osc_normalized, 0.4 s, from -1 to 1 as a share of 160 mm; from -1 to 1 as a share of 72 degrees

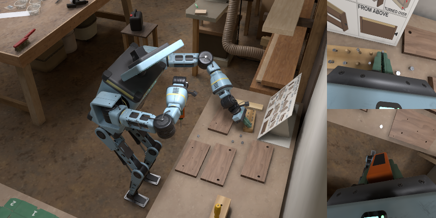R 349 24 1004, 1 0 -100, 50 -87 0, 42. L 730 228 832, 72 0 -70, 0 -100 0, 5. Base. Camera 910 -1261 2312, -34 65 -68, 91 42 -5

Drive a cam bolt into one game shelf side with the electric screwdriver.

[0.000, 0.000, 0.000, 0.000, 0.000, 0.000, 0.42, 0.003, -0.023, 0.000, 0.000, 0.000, 0.000, 1.00, 0.000, 0.000, 0.000]
